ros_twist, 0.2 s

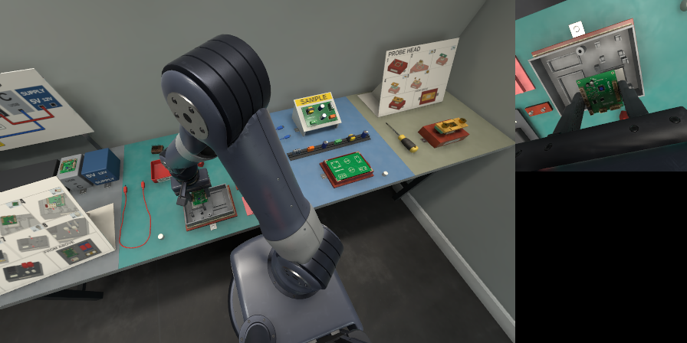R 371 235 90, 0 0 -100, -1 100 0, 51. Base. Head -17 57. Camera 8 134 732, 52 -16 -84, -30 -95 0

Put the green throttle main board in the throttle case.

twist: {linear: {x: 0.024, y: 0.088, z: -0.101}, angular: {x: 0.00, y: 0.00, z: 0.00}}
gripper: {position: 0.045}
cmd_vel: {linear: {x: 0.000, y: 0.000}, angular: {z: 0.00}}
head: {pan: 0.00, tilt: 0.00}
